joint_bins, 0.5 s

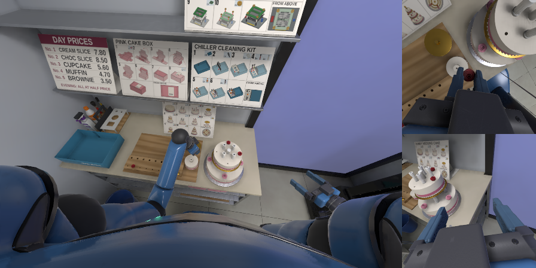R joints 78 -1 107 70 -111 -80, 331 -464 292, 81 42 -41, 46 -89 1, 94. L joints -17 4 117 10 -103 -28, 472 60 251, 24 -25 -94, -74 -67 -1, 24. Torso joints 845. Base. Camera 102 5 940, 58 4 -82, 7 -100 0

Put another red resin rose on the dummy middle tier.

128 128 129 128 128 128 255 92 164 99 133 118 117 0 128 128 128 128
